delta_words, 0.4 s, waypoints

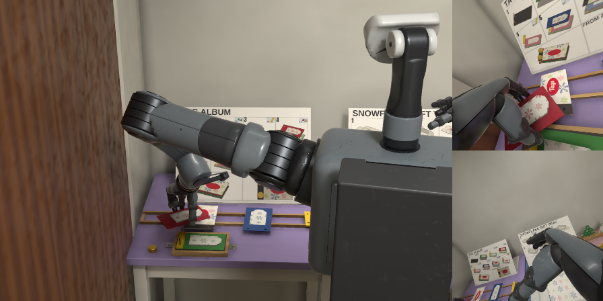R 496 574 1426, -80 50 33, 38 1 92, 96, tips 17 -13 122, 29 106 123, 6 107 125, -18 107 121. L -125 922 1567, -1 100 2, 48 2 -88, 75, tips 16 -1 124, 28 -93 125, 6 -92 125, -14 -42 56. Base. Camera 1787, 0 42 91, 100 1 0

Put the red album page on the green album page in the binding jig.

R right 0 L right 34 down 1 near 43 cw 25 close 15t500488501i500504501m500507500r500500500 B500500500
